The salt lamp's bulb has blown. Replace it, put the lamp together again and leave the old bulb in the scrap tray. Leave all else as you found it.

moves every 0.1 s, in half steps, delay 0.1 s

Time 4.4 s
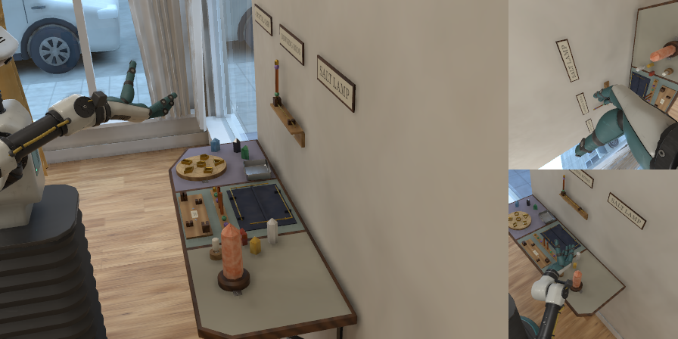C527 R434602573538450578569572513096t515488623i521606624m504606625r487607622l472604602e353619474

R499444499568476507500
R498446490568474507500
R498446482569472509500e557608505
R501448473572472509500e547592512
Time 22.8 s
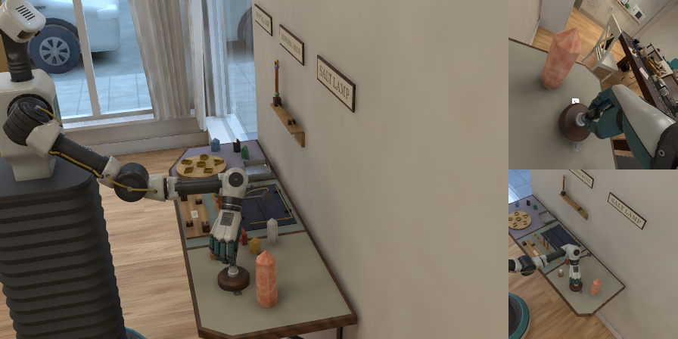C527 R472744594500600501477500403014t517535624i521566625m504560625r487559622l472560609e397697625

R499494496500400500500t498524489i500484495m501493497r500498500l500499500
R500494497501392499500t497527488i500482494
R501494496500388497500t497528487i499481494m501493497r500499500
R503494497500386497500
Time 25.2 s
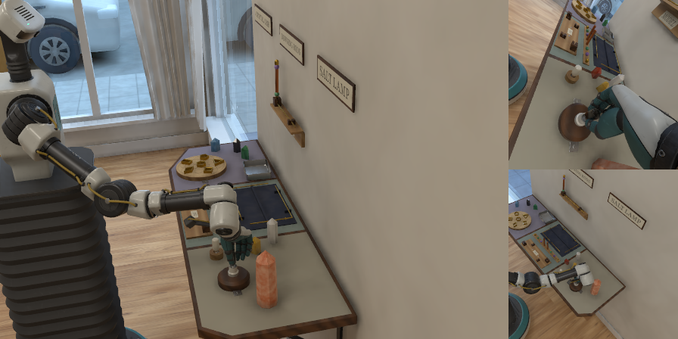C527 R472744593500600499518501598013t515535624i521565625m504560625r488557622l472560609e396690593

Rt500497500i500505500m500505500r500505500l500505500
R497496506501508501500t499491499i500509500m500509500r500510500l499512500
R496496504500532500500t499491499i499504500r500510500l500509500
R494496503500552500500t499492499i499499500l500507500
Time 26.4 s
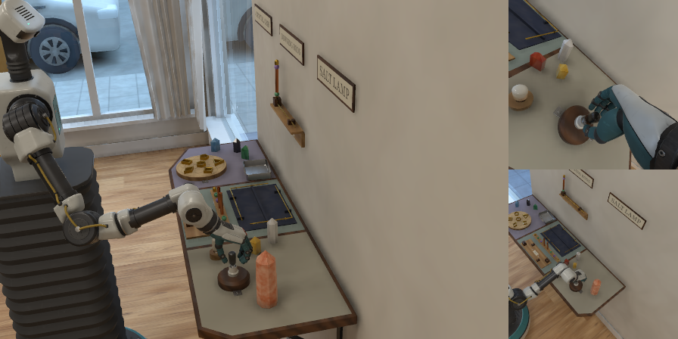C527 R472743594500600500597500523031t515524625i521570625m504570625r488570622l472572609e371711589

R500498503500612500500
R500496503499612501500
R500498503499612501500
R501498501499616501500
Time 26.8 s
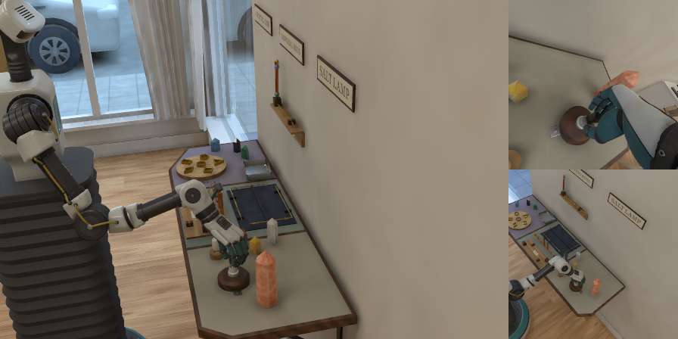C527 R473743594501600501584500446031t515524625i521570625m504570625r488570622l472572609e374716607

R500498500500612503500
R499496501500608503500
R497494500500600503500
R497494500499590501500t500506500i500495500m500495500r500495500l500495500
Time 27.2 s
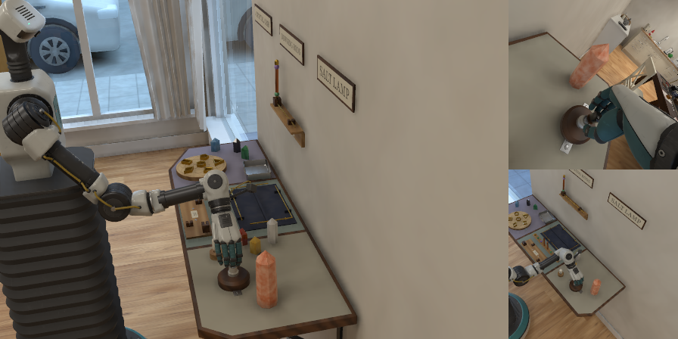C527 R473744594501600501518501402031t515524625i521570625m504570625r488570622l472572609e388707621

R496494501499570501500
R496494501499556501500t500506500i500495500m500495500r500495500l500495500
R496494499500548500500t500505500i500495500m500495500r500495500l500494500
R496494499500532500500t500501500i500499500m500499500r500494500l500494500
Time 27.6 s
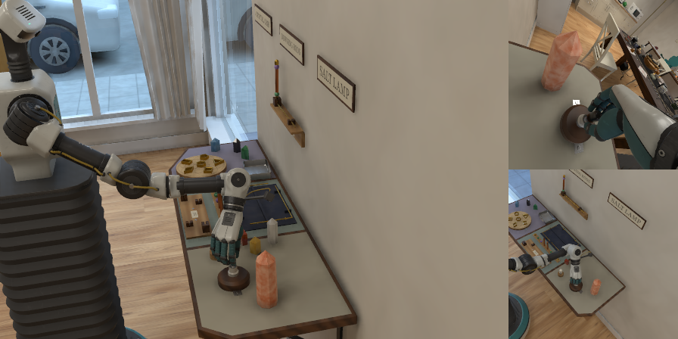C527 R473744594500600500464500407021t515529625i521565625m504565625r488565622l472568609e402690626

R496496501t501511496i499495498m501497498r500496500
Rt502518493i499492497m501496498
Rt501511496i500495498m500497498
R496494501500500500500t501516494i500492497m500494498
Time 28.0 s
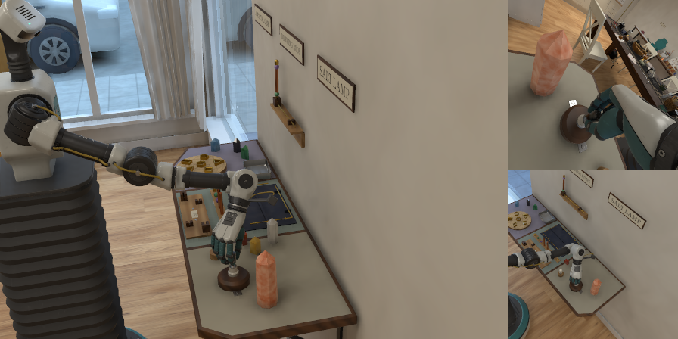C527 R473744593500600500451500413015t515534623i521562625m504565625r488560622l472562609e406682626

Rt502520492i500489496m500492497
R496494501500494500500t502521491
R496494501500478500500t502522491i499488496m501491497r500498500l501499500
R494494503500462500500t502521492
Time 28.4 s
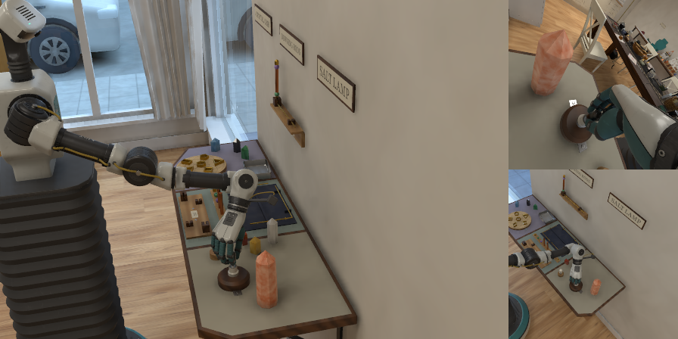C527 R473744593500600500453500412013t516535623i522561624m504564625r488560622l472562609e406683626

R494494503501454499500t501522492i499488496
R494494503501440499500t500521492l500499500
R496494501499424499500
R496494501499412499500t499517493i499490497m500492497
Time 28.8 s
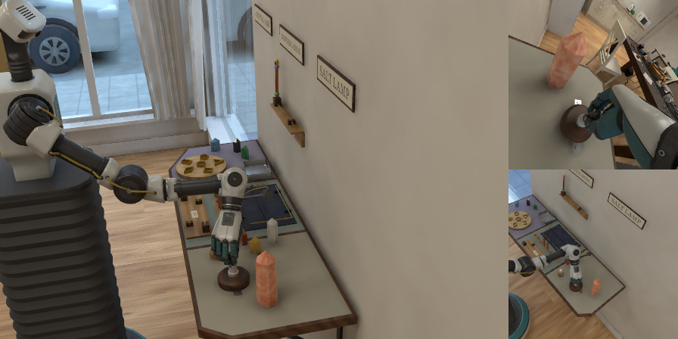C527 R473744594500600501484501401012t517535623i522561624m504564625r488558622l473561609e396698624

R496494501500402500500t499518493
R494494500500392500500t499519492i498489496
R494494500500388497500t499518493i498490497
R494494500500386497500t498517494
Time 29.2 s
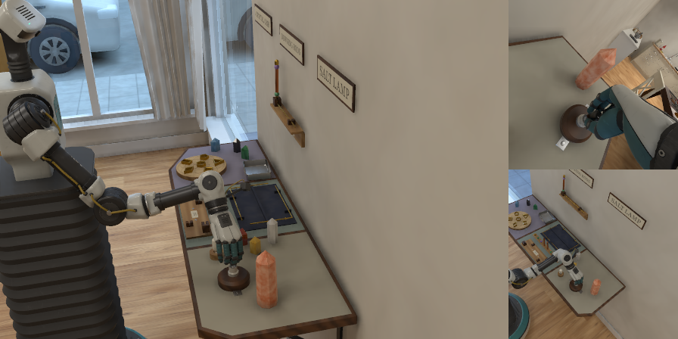C527 R472744594499600500552501415012t517535623i522561625m503564625r488558622l473560609e381712617

R496494499500386500500t498516494i499491497
R496494499500386500500t497515495i500491497m501493498
R496494499501388499500t497514495i500492497m501494498
R497494497501394499500
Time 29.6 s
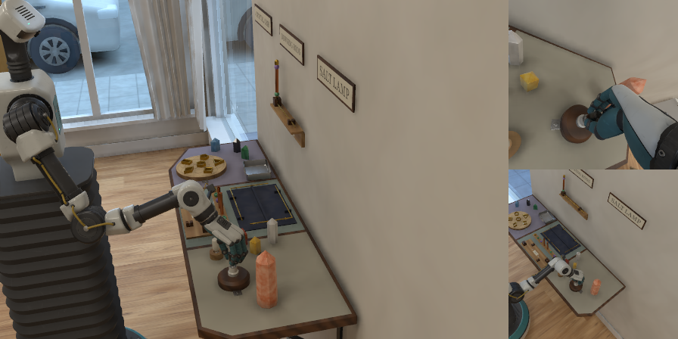C527 R472743595499600500598501482013t517535624i521561625m503563625r488558622l473560609e370715598

R497494497501398499500t497513495
R497494497501404499500i499494498
R500494497503406500500i499493498
R501494496501406501500t498515494i499492497m501493497
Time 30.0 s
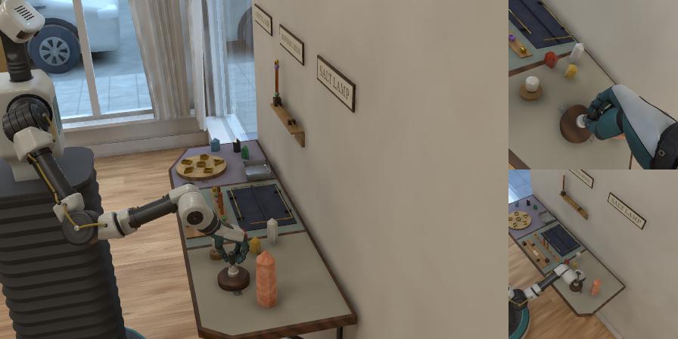C527 R471743594500600499585501553013t516534624i521560625m504564625r488558622l473560609e373707584

R500494497500410500500t498517494
R501494499501418499500i499491497
R501492499503430500500t498513496i499494498m500495498
R501492501503456500500t499503499i500498500m500498500
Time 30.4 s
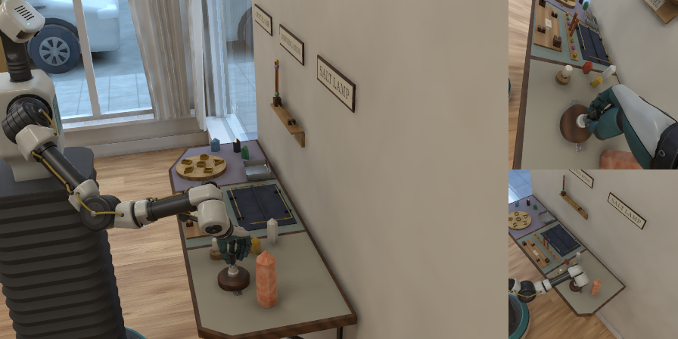C527 R471743593500600499535501594013t516535623i521561624m504564625r488558622l473560609e388696588

Rt500498500i500501500m500501500r500501500l500501500
R500494503500498500500t500496500i500503500m500503500r500504500l500504500
R500494503500510500500t499494500i500505500m500506500r500507500l500507500
R500494503500536500500t498492500i500508500m500506500r500510500l500509500
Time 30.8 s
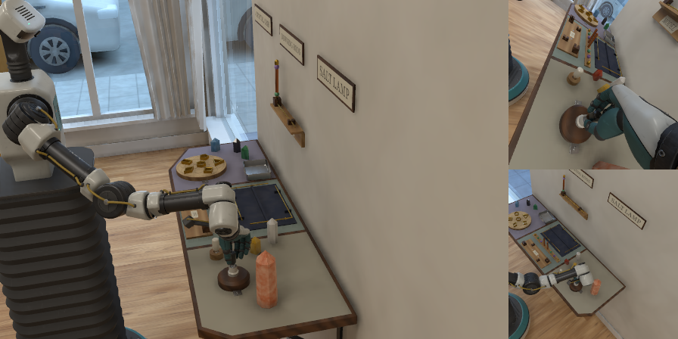C527 R471743593500600500516500599017t517532624i521563625m504565625r488559622l473561609e395690592

R497496503500562500500t498493500i500506500m500503500r500509500l500509500
R494496503500580500500
R494494506500588500500t500499501r500502500
R497496506501592499500
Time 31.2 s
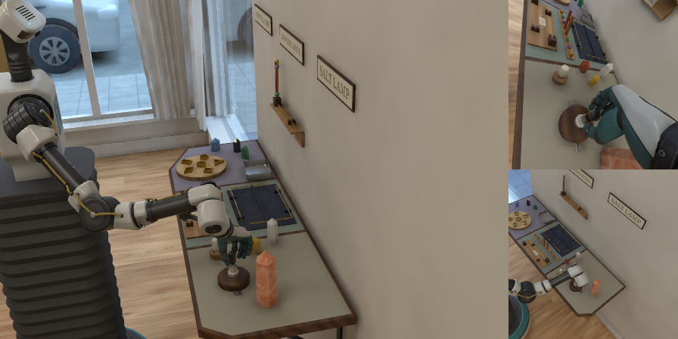C527 R471743593500600499553501585031t515524624i521570625m504570625r488570622l472572609e383700585

R500496506501594499500
R500496506500594500500
R502498507500600500500
R501498504500606500500
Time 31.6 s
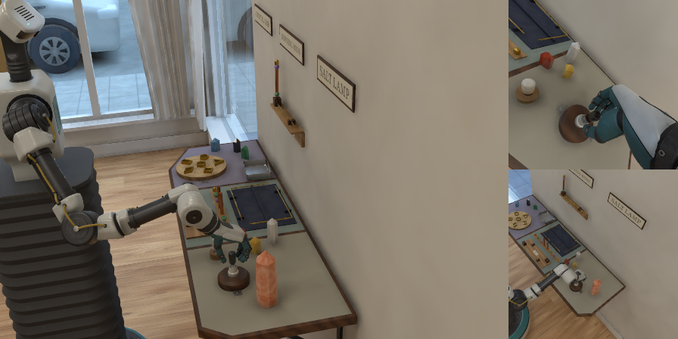C527 R471743594500600500594500533031t515524625i521570625m504570625r488570622l472573609e371709586

R501498504500610500500
R503496503500614500500
R501498501499614501500
R500498503499612501500
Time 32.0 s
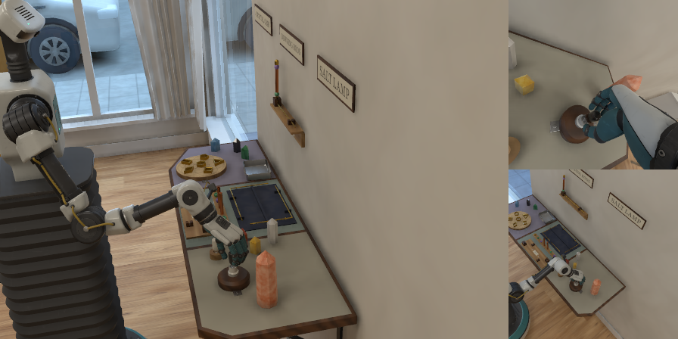C527 R472743594501600501590500456031t515524625i521570625m504570625r488570622l472573609e372716604

R500498503500612503500
R501496501500612503500
R500496500500604503500
R499496501499596501500
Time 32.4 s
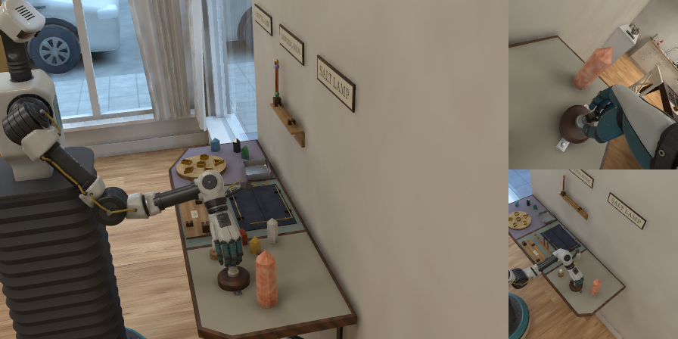C527 R472743594501600501529501404031t515524625i521570625m504570625r488570622l472573609e385709620

R496494501499584501500t500506500i500490501m500495500r500495500l500495500
R496492501499566501500
R497494500500554503500t500506500i500495500m500495500r500495500l500495500
R497496500500542500500t499505500i499498500m500495500r500494500l500495500
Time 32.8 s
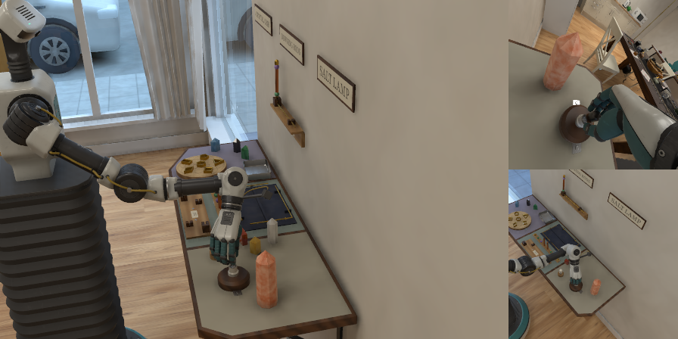C527 R473743594500600500469500405022t516528625i522564626m504566625r488567622l472569609e400694625

R496496501500522500500t500503499i499496499m500499500r500491500l500491500
Rt500509497i499491498m501498499
Rt501514495i500489497m501497498
Rt501512496i500491497
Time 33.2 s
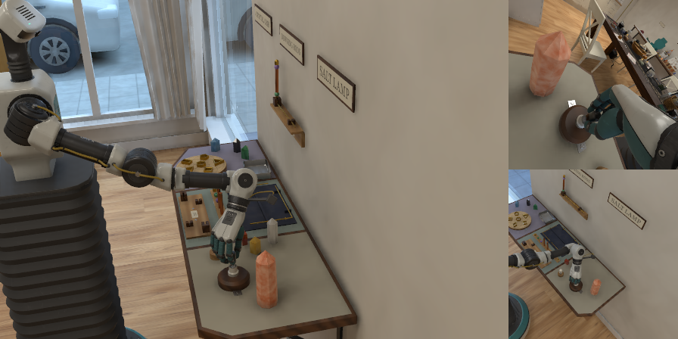C527 R473743593500600500451500413017t515532624i521562626m504564625r488558622l472560609e406683626

R497494503500490500500t501512496i499490497m500497499r500499500l500499500
R497494503500470500500i499490497
R496494504501454499500
R494494503501444499500t501511497
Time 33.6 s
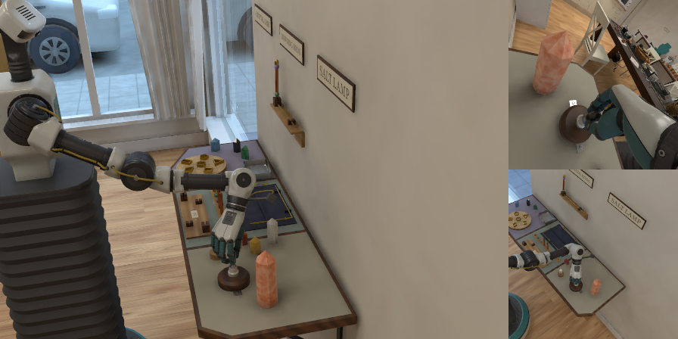C527 R473743593499600500460500409015t515533624i521561626m504564625r488556622l472558609e403688626

R496496504499430499500
R496496504499416499500t500513496i499489497m500496499
R496496504500404500500t501514496
R494496503500392500500
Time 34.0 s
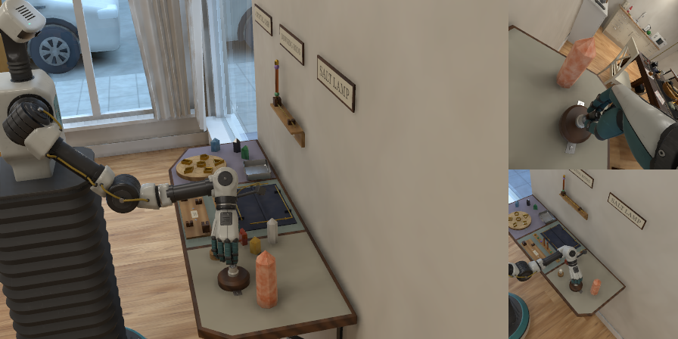C527 R473743594500600500508500400015t516533624i521561626m504563625r488556622l472558609e390705623

R494496503500388500500t500511497m500497499
R494496503500388500500t500509497i499491497
R496496501501386499500t500507498m500498499
R496496501501386499500t500505498i500492497
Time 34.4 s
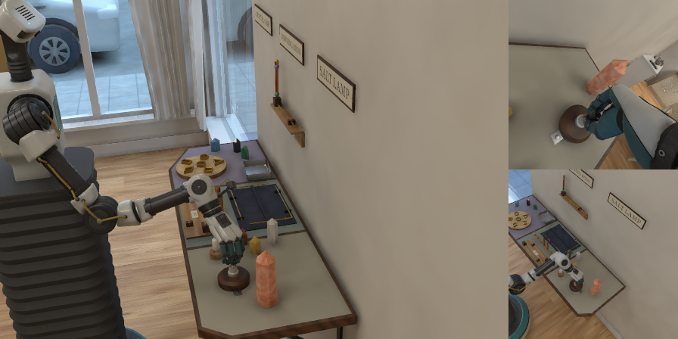C527 R472743594499600500577500436015t516533624i521562626m504563625r488556622l472558609e375715611

R496496501501388499500i500493498
R494496500501390501500t500507498m500499499
R494496500501396501500t500511497i499491497m500498499
R497496500503402500500t501514496i499489497m501497499
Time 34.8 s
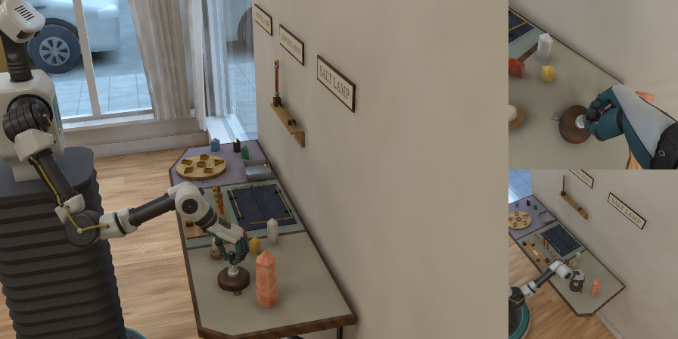C527 R471743594500600499599500513016t515532624i522561626m504563625r488556622l472558609e370712591

R497496500503406500500t501515496i499489496m501496499
R499496499503406500500l500499500
R500496497501408501500t502514496
R500496497500414500500t501512496i499491497
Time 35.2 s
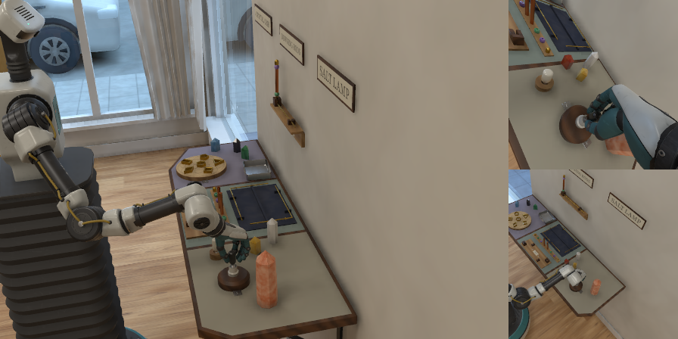C527 R471743594500600499567500574014t515533624i521560626m504563625r488556622l472558609e378703584

R500496500500422500500t501510497i499492498m500497499
R499496501501444501500t500504499i500496499m500499500
R499494501501474501500t499500500i500500499m500501500l500501500
Rt498498500i500502500m500503500r500503500l500503500
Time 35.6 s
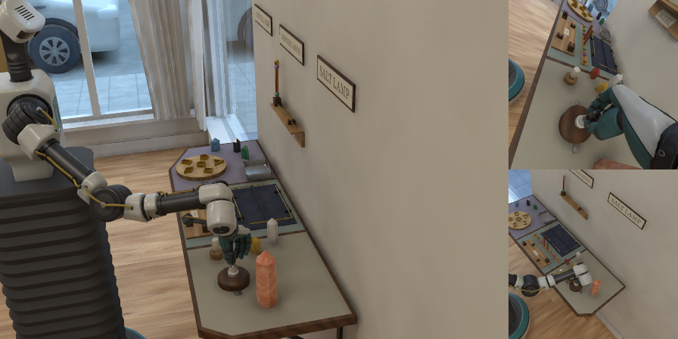C527 R471743593500600500519500598015t517532624i521561626m504562625r488556622l472557609e394691591

R497496503500504500500t498496500i500504500m500505500r500505500l500505500
R497496503500526500500t498492500i500509500m500508500r500511500l500510500
R496496501500552500500t498492499m500504500
R496496501500572500500t499495500i499505500r500509500l501509500
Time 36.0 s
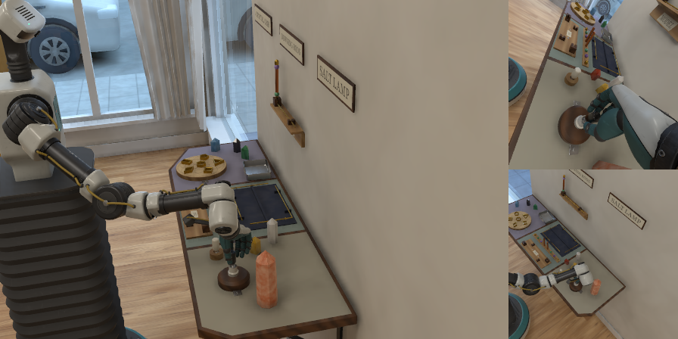C527 R472743594500600500523500597025t516527625i522565626m504568625r488562622l472563609e393692591

R496496504500586500500t500499500
R497496506500592500500l500504500
R499496504500594500500
R500496506501594499500t500501500
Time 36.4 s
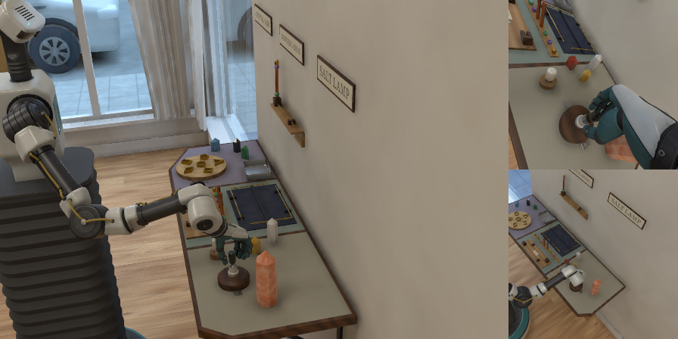C527 R471743594499600500573501568032t515523624i521570626m504569625r488570622l473572609e377704584

R500498506501596499500
R501498504500604500500
R501498504499610501500
R501496504499610501500
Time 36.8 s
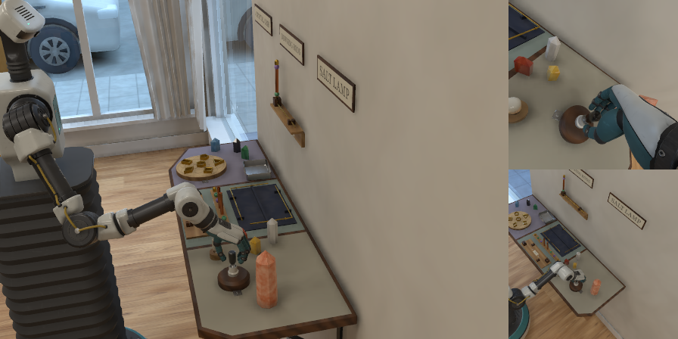C527 R471743594500600501600500503032t515524624i521570626m504569625r488570622l472572609e369713592

R501498501499612501500
R501498501499614501500
R501498501499614501500
R501498501499616501500
